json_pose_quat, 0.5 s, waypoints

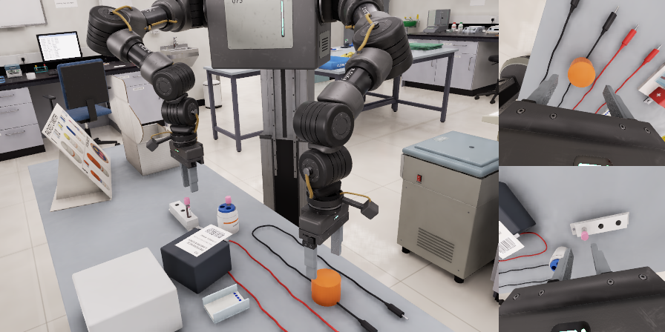R 461 -88 131, 0 0 -100, -53 -85 0, 34. L 619 326 92, 0 0 -100, 96 -28 0, 85. Base. Camera 1265 486 580, -83 -40 -38, -41 91 -6
{"right": {"position": [0.461, -0.088, 0.131], "rotation": [0.000, -0.962, 0.273, 0.000], "gripper": 0.034}, "left": {"position": [0.619, 0.326, 0.092], "rotation": [0.001, -0.799, -0.601, -0.003], "gripper": 0.085}, "base": [0.000, 0.000, 0.000]}

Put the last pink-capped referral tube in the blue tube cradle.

{"right": {"position": [0.464, -0.105, 0.132], "rotation": [-0.001, -0.963, 0.269, 0.001]}, "left": {"position": [0.619, 0.327, 0.092]}}
